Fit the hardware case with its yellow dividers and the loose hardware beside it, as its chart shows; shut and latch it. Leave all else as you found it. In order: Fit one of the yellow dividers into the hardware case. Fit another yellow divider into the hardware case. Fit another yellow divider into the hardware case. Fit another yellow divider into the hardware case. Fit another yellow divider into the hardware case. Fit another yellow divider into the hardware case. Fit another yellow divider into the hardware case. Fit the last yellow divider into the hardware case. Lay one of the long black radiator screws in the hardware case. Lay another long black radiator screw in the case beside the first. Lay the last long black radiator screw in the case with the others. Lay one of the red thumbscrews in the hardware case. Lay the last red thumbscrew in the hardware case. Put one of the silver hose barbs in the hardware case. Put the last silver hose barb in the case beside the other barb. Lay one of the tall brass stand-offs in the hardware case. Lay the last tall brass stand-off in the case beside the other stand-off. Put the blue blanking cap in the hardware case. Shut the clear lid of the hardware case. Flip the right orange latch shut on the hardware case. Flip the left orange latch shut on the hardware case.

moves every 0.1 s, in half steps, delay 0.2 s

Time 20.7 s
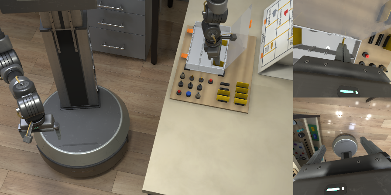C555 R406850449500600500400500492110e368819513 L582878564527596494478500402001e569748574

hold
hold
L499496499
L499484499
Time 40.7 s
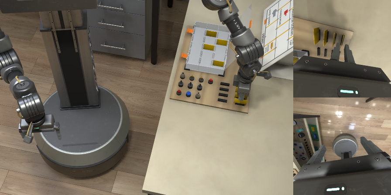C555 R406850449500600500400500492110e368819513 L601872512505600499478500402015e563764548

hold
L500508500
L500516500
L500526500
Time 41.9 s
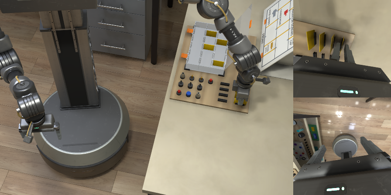C555 R406850449500600500400500492110e368819513 L601879512505600499478500402015e560771544

hold
hold
hold
hold
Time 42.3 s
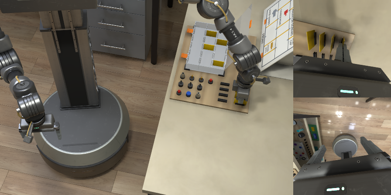C555 R406850449500600500400500492110e368819513 L601879512505600499478500402001e560771544

L497486500
L497472500
L497450506
L493436513
L479438533
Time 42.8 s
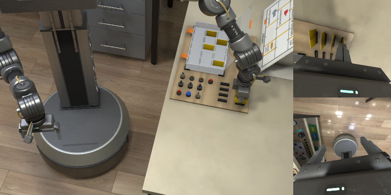C555 R406850449500600500400500492110e368819513 L601876512505600499478500402001e561768546

L465450553
L453470574
L446484584
L442496591
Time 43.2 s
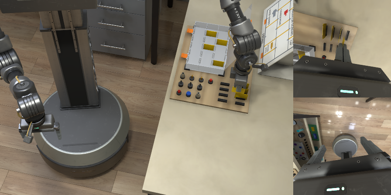C555 R406850449500600500400500492110e368819513 L595864521506600499478500402001e568753562

L445500594
L448500597
L452500598
L456500600
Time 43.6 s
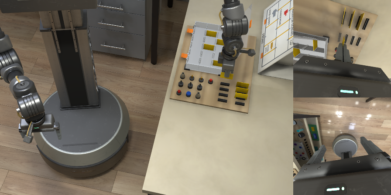C555 R406850449500600500400500492110e368819513 L585863538506600499478500402001e569744571

L462500602
L466500604
L467500602
L473504591
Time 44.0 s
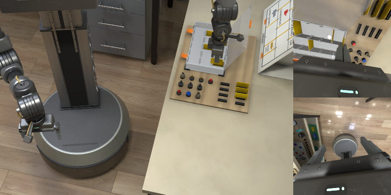C555 R406850449500600500400500492110e368819513 L576864560505600499478500402001e569733578

L477510578
L484516554
L491518533
L497512514
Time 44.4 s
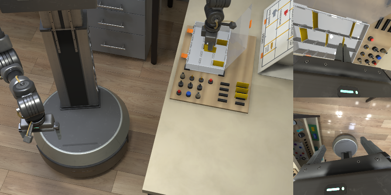C555 R406850449500600500400500492110e368819513 L572865575505600499478500402001e568732579

hold
hold
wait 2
L499500499
hold
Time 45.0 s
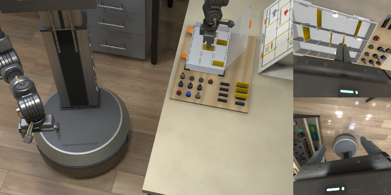C555 R406850449500600500400500492110e368819513 L571867578505600499478500402001e569734579

hold
L499500499
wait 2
L500500500
L500502500
L500506500
L500512500
L500516500
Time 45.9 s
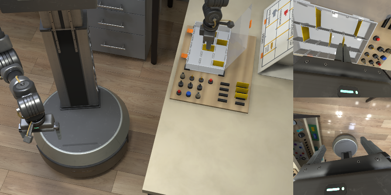C555 R406850449500600500400500492110e368819513 L571868577505600499478500402001e569735579

L500522500
L500530500
L499536499
L500536500
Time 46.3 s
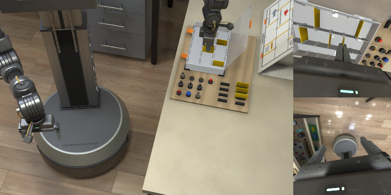C555 R406850449500600500400500492110e368819513 L571871578505600499478500402001e569737578

L500528500
L499520499
L499510499
L499504499
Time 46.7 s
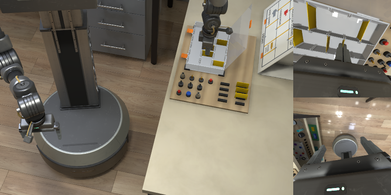C555 R406850449500600500400500492110e368819513 L571878578505600499478500402001e569745576

hold
hold
L499502499500500500511
hold
hold
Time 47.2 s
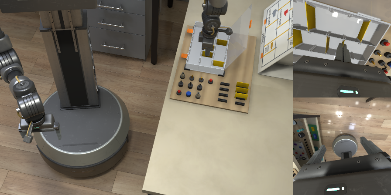C555 R406850449500600500400500492110e368819513 L571878578505600499478500402001e569745576

hold
L501492501
L500480503
L499466499
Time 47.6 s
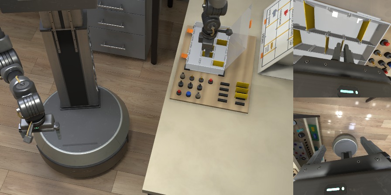C555 R406850449500600500400500492110e368819513 L571878577505600499478500402012e569745576

L498456493
L500454472
L501462445
L502476418499500501503
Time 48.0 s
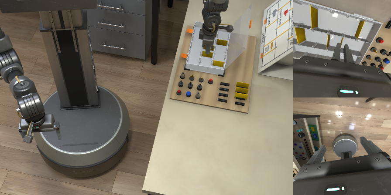C555 R406850449500600500400500492110e368819513 L571872577505600499478500402012e569740577

L503490400
L506496391
L507500390
L516500392
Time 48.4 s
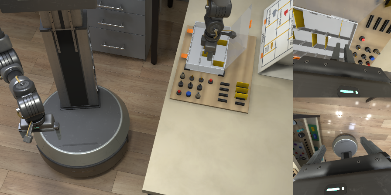C555 R406850449500600500400500492110e368819513 L571867560505600498478499402015e569736577

L530500395
L550498406
L567500417
L581500428
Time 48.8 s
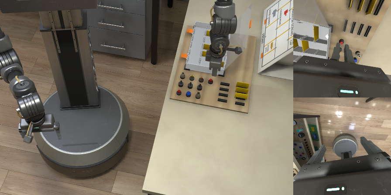C555 R406850449500600500400500492110e368819513 L576867539504600498478499402015e569743572

L590502439e494542449
L586504449
L576510457
L555518470
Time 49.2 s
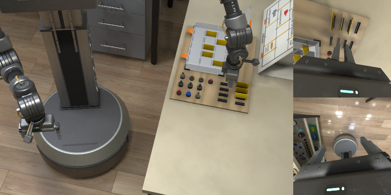C555 R406850449500600500400500492110e368818513 L595868524504600498478499402015e568754561

L535522481
L517520491
hold
L501502501
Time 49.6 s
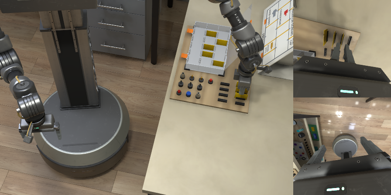C555 R406850449500600500400500492110e368818513 L602871519504600499478499402015e565760554

hold
hold
L501508501
L501516501
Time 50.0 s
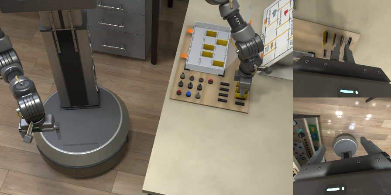C555 R406850449500600500400500492110e368818513 L603872519505600498478500402015e565762553

L501526501
L500530500
L500528500
L500518500501500499500
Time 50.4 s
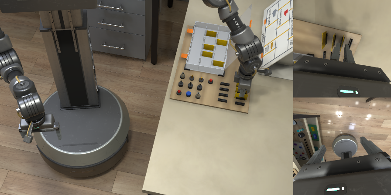C555 R406850449500600500400500492110e368818513 L603876519504600498478500402015e563766551

L500508500
hold
hold
L500498500500500500485
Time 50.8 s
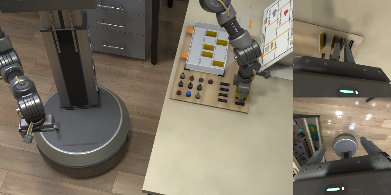C555 R406850449500600500400500492110e368818513 L603879519505600499478500402015e562768549

hold
hold
hold
hold
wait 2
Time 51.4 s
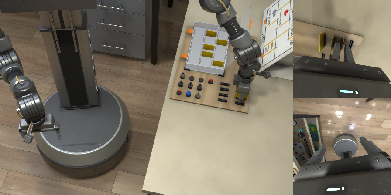C555 R406850449500600500400500492110e368818513 L603879519505600499478500402003e562768549

hold
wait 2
L499484501
L499468501
L494444509
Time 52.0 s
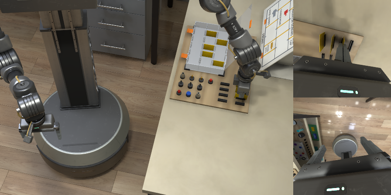C555 R406850449500600500400500492110e368818513 L603879519505600499478500402001e562768549

L483434517
L467436537
L447456557
L432476576
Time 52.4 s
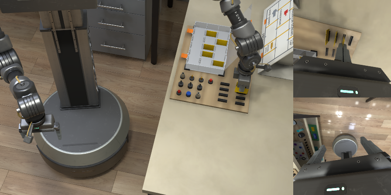C555 R406850449500600500400500492110e368818513 L600867523505600499478500402001e567755559

L425490586
L426498596
L433500600
L441500604
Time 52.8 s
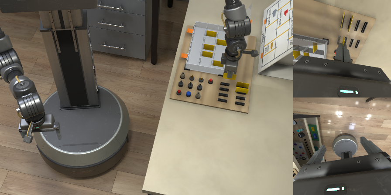C555 R406850449500600500400500492110e368818513 L588864537506600499478500402001e569745570

L449500607
L456500611e496466533
L461500612
L463498612
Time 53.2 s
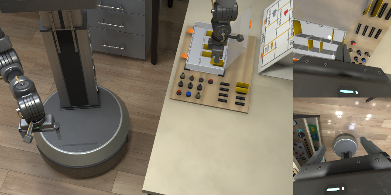C555 R406850449500600500400500492110e368818513 L577864557505600499478500402001e569735577

L463498615
L462500614
L463502609
L469504598
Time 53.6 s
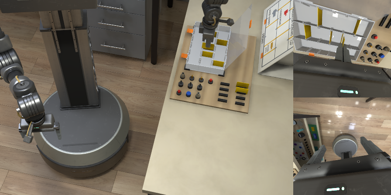C555 R406850449500600500400500492110e368819513 L568864583505600499478500402001e568731582

L473508582
L481516560
L488520536
L495514517
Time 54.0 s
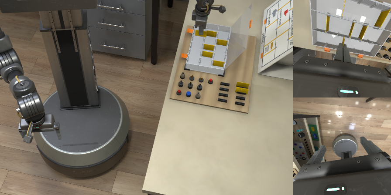C555 R406850449500600500400500492110e368819513 L563865600505600499478500402001e568737581

hold
hold
hold
L500504500
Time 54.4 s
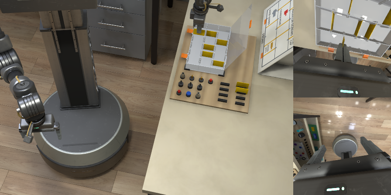C555 R406850449500600500400500492110e368819513 L562867602505600499478500402001e568740580

L500510500
L501516501
L500518500
L500526500
L500532500
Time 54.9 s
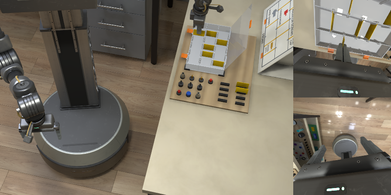C555 R406850449500600500400500492110e368819513 L562869602505600499478500402001e568743580

L500536500
L500534500
L499524499
L499516499
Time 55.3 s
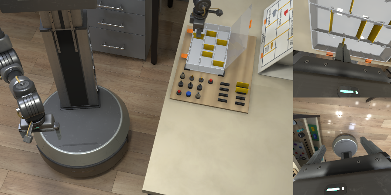C555 R406850449500600500400500492110e368819513 L562876602505600499478500402001e568750578

hold
hold
hold
hold
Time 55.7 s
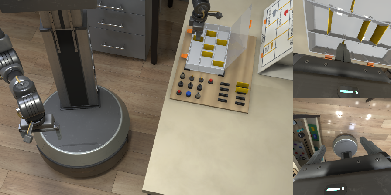C555 R406850449500600500400500492110e368818513 L562878602505600499478500402001e568752578

L500500500
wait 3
L500500500500500500511
hold
hold
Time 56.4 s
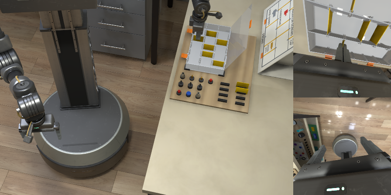C555 R406850449500600500400500492110e368819513 L562878602505600499478500402001e568752578

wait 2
L500500500
L500496500
L500484500
L500470497
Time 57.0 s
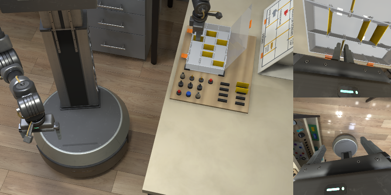C555 R406850449500600500400500492110e368819513 L562878602505600499478500402012e568752578

L498458493
L500456477
L504462450
L509474422500500500503
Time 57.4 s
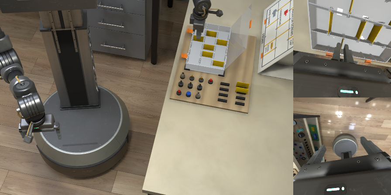C555 R406850449500600500400500492110e368819513 L562872601505600499478500402012e568743579

L510486401
L511496394
L513500390
L513500390
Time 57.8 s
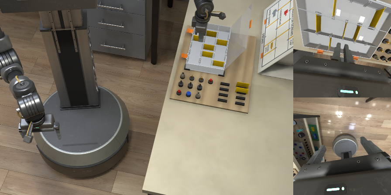C555 R406850449500600500400500492110e368819513 L564867585505600499478500402015e568735580

L511498391
L513498390
L518500389
L530500395
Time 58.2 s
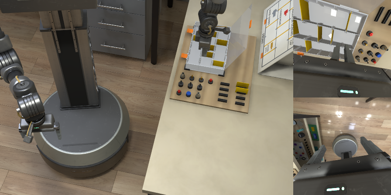C555 R406850449500600500400500492110e368819513 L566867566505600499478500402015e569736579

L547500403
L562500413
L580500427
L591500441
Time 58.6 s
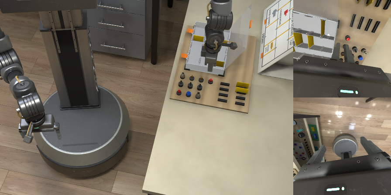C555 R406850449500600500400500492110e368819513 L574867543505600499478500402015e569743572

L598500453
L596504459
L584510465
L565516474
